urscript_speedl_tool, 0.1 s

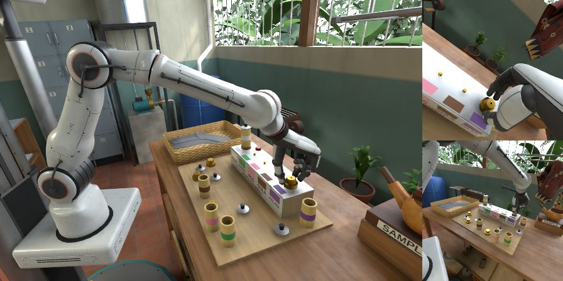R 229 432 621, 0 100 -1, 93 1 37, 40, tips 22 36 176, 34 97 178, 9 97 178, -14 57 94, -30 55 85. Base. Camera 568, -3 42 91, 100 7 0

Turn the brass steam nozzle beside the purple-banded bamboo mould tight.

speedl(in_tool([-0.004, 0.002, 0.000, 0.01, 0.00, -1.12]), a=5)
rq_move(181)
set_thumb([0.000, 0.000, 0.000])
set_index([0.000, 0.000, 0.000])
set_middle([0.000, 0.000, 0.000])
set_ring([0.000, 0.000, 0.000])
set_little([0.000, 0.000, 0.000])
set_base([0.000, 0.000, 0.00])
